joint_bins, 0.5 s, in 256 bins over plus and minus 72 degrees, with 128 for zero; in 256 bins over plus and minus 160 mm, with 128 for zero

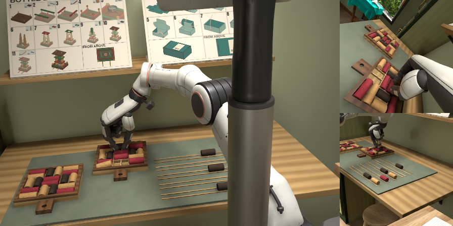R joints -9 42 58 15 76 -107, 763 240 63, 14 -2 -99, 16 99 1, 0, tips 21 50 176, 22 82 178, 9 62 106, -14 57 94, -30 55 85. Torso joints 425. Base. Camera -401 340 629, 90 -23 -36, -27 -96 -6

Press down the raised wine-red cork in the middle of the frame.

128 128 126 126 131 129 0 128 128 128 128 128 128 128 128 128 128 128 128 128 128 128 128 128 128 128
